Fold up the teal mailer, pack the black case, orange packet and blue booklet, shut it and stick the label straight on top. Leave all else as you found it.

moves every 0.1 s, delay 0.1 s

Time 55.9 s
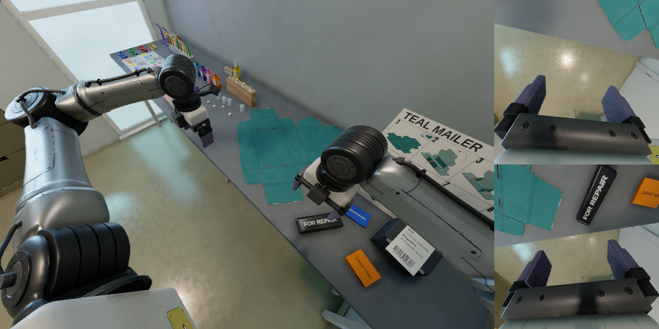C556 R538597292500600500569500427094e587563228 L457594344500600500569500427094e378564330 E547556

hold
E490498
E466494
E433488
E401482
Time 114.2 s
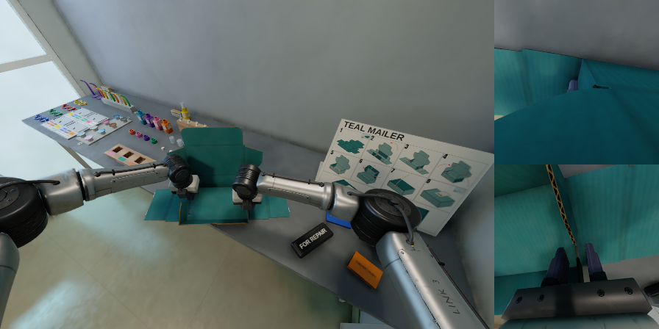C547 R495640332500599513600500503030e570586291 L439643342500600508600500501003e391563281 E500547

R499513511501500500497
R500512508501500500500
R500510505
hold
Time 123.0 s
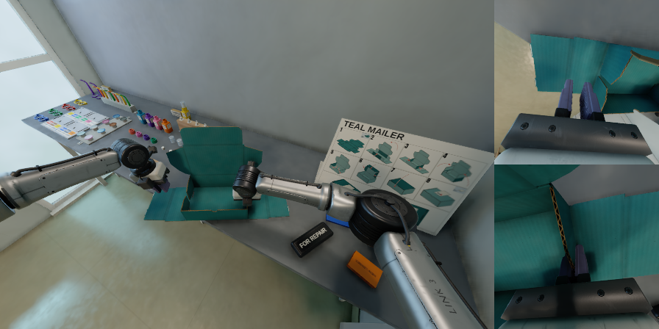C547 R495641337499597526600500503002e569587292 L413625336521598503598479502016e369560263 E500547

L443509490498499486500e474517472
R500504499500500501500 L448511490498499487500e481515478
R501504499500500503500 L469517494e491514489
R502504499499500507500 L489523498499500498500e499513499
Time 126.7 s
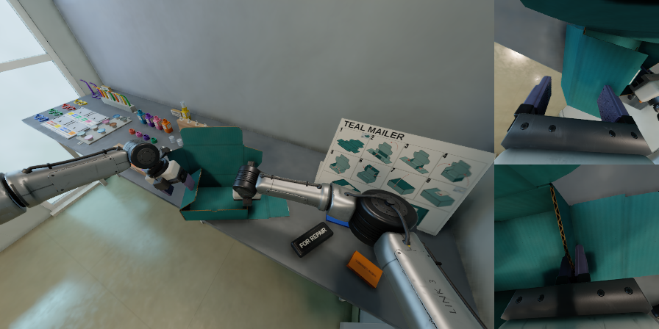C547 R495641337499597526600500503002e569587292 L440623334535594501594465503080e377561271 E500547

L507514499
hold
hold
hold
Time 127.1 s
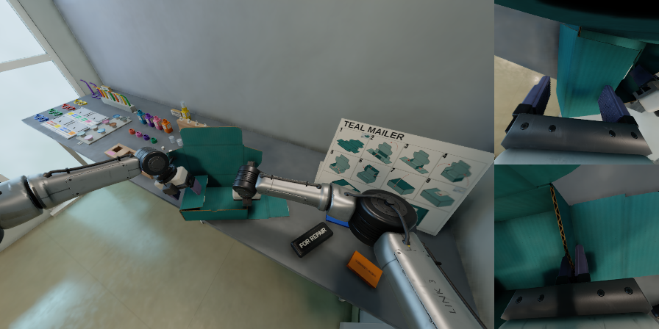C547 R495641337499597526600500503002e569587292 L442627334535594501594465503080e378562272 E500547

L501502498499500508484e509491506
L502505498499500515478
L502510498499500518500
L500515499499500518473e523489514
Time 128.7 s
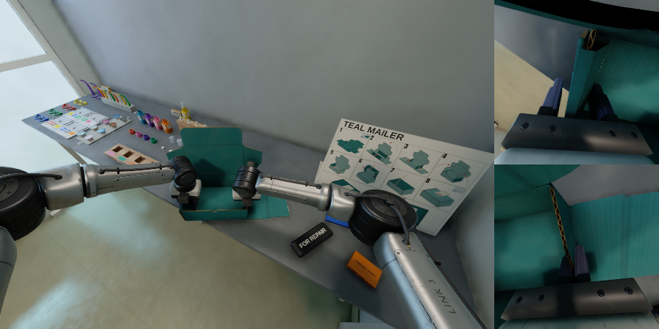C547 R495642337499597526600500503002e569587292 L439641334487599500599513503044e394558282 E500547

hold
hold
hold
hold
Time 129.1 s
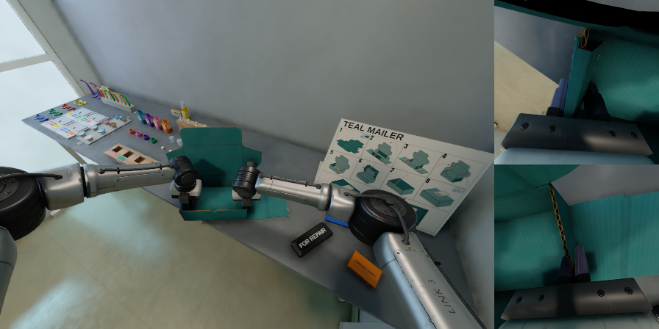C547 R495642337498597526600501503002e570587291 L439641334488599500599512503022e393558282 E500547

hold
R500504499
L501503499500500501500
L501503499500500498500
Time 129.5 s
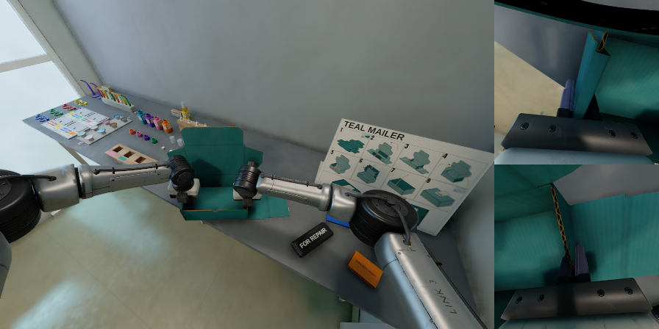C547 R495642337498597526600501504002e570587291 L439640334491600500600509503012e392559281 E500547

L499502499500499497500
L498502499500499497500
L498505499500500499500
L498508499
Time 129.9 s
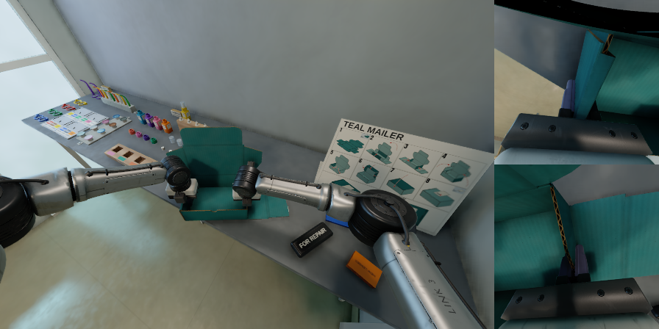C547 R495642337499597526600500503002e569587292 L439641334500600500600500503009e389560279 E500547

L498511499
L498512499
L498512498
hold
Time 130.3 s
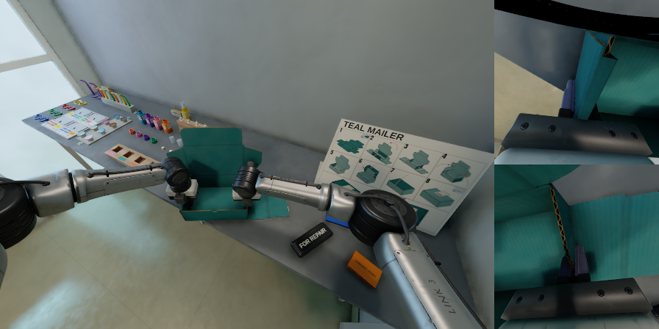C547 R495642337499597526600500503002e569587292 L439642334499600500600501503010e389561280 E500547

hold
R500500499
hold
hold
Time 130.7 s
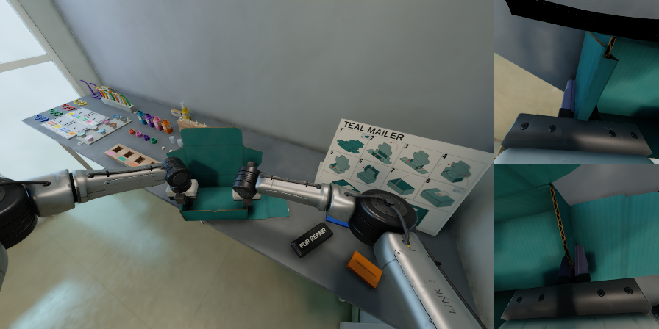C547 R495642337499597526600500503002e569587292 L439642334499600500600501503010e389561280 E500547

hold
R500500499500500500514 L498509498499499501495
L498507499499499501495
L499505499499500501495
R500498499 L499504499
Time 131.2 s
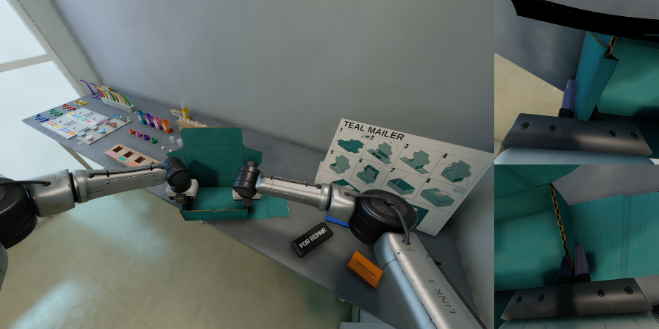C547 R495641337499597526600500503010e569587292 L439642334499600500600501503009e389561280 E500547

R500484499 L499503499
R501469500
R502460501
R505461500499500501500
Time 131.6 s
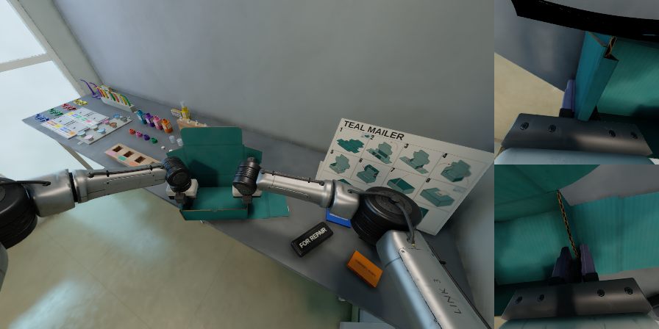C547 R495635337499596526600500503016e570584292 L439642334499600500600501503009e389561280 E500547

R519475500496500504500e521486497
R535491500494499508500
R548503499492498511500
R553508499491498513500
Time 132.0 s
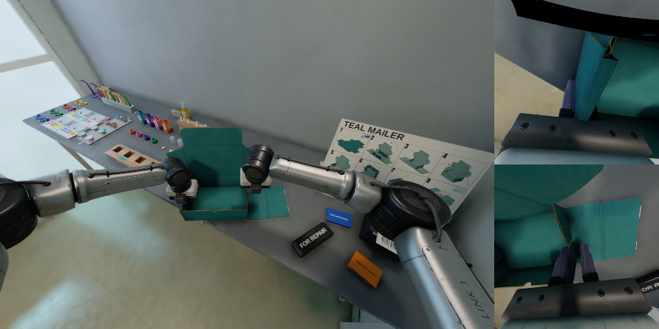C547 R505624337491597520600509504016e585580289 L439642334499600500600501503009e389561280 E500547

R555509499490498513500
R555509499490498513500
R555509500491498513500
R552510500491498512500e533508477
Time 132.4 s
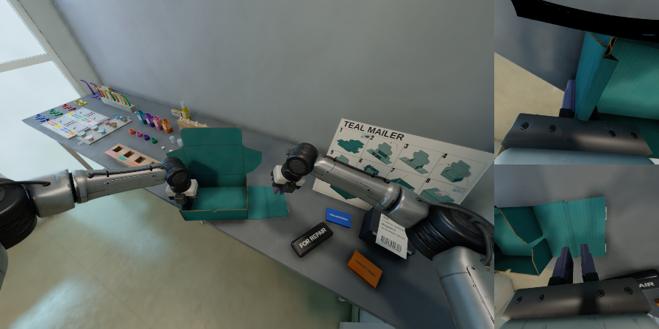C547 R529627337471596505596529504016e605587278 L439642334499600500600501503009e389561280 E500547

R533516499494499507500 L500503500499499498500
R513522500 L500503500499499494500
R501526500 L499503500500500492500
R499525500500500500500 L498503500500501492500
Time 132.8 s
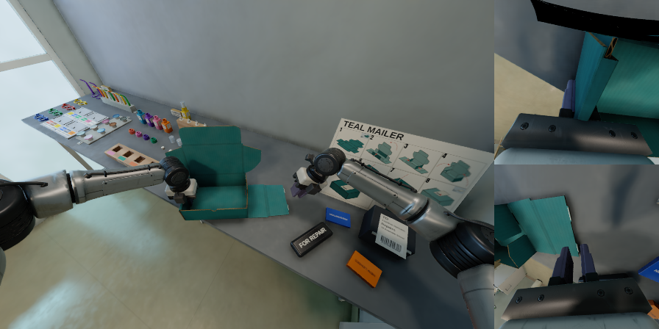C547 R541634337463593498593537503016e609590274 L439642334504600501600496504009e386563278 E500547

R494517499 L499503500500500495500
R488506499
R485498500
R487493500
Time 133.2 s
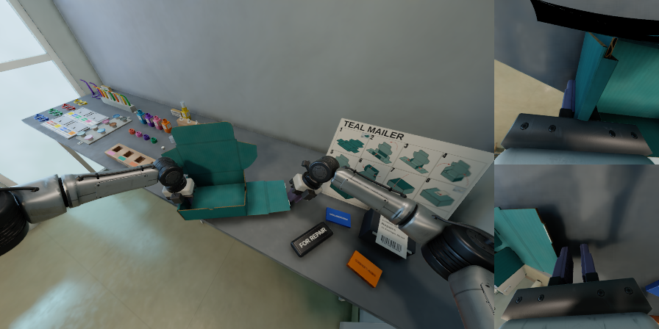C547 R538640337463593498593537503016e608593275 L438642334510599501599490504009e385564277 E500547

R490488499
R489484499
R488481499
R487479499
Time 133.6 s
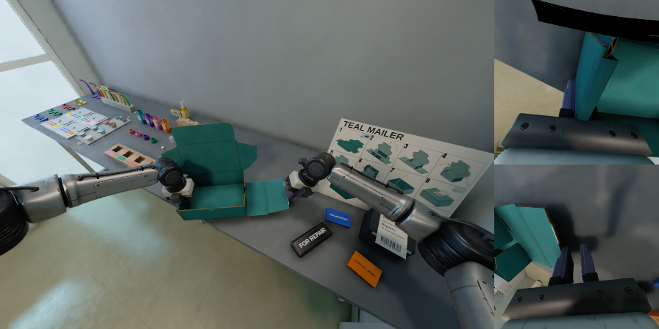C547 R534634337463593498593537503016e605590277 L438642334509600501600491504009e385563277 E500547

R484478498 L502503499499500500500
R481478498 L502503499499500503500
R478481499e489488509 L503503499499500504500
R476483499 L503503499499500504500
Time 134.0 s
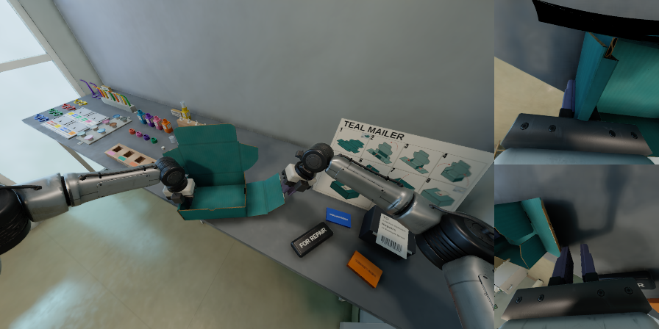C547 R528625337463593498593537503016e602586280 L438642334505600501600495504009e387562278 E500547

R475486498500500499500 L503503499499500504500
R474488498500500499512 L502503499499500503500
R473488499 L502503499499500502500
R471488499500500499524
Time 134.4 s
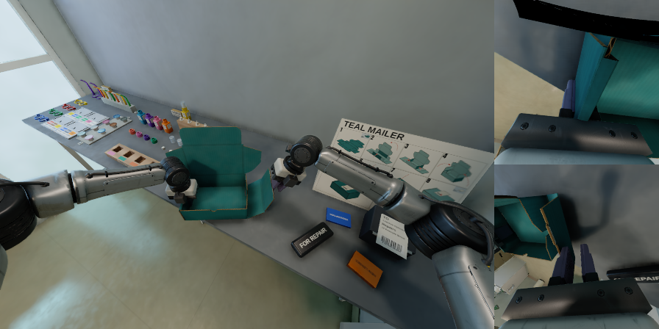C547 R517619336464593498593536503016e595583284 L438642334499600500600501504009e389562279 E500547

R470491499
R469497499500500499539
R470504498
R471510498500500499537
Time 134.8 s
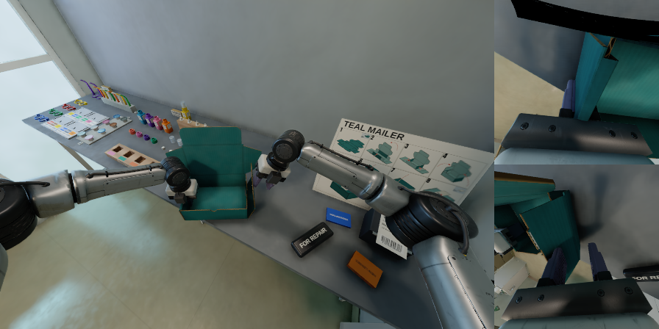C547 R504616336465594498594535503048e584582289 L438642334499600500600501504009e389562279 E500547

R476517499e481504505
R480522499
R485523499
R488522499
